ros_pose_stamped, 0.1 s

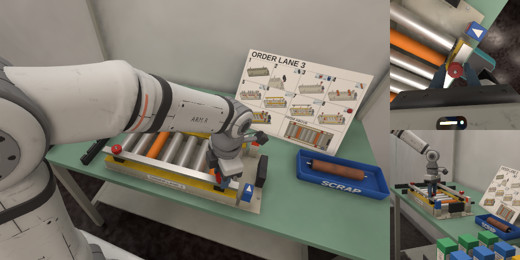R 398 -190 107, 0 -1 -100, -79 -61 0, 39. Base. Camera 68 -235 616, 66 25 -71, 36 -93 1
pose: {position: {x: 0.3985, y: -0.1903, z: 0.1068}, orientation: {x: 0.898, y: -0.440, z: 0.002, w: 0.002}}
gripper: {position: 0.0386}
base: {forward: 0.0000, left: 0.0000, turn_left: 0.000}

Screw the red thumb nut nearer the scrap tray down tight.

pose: {position: {x: 0.3984, y: -0.1903, z: 0.1065}, orientation: {x: 0.979, y: -0.205, z: 0.000, w: 0.001}}
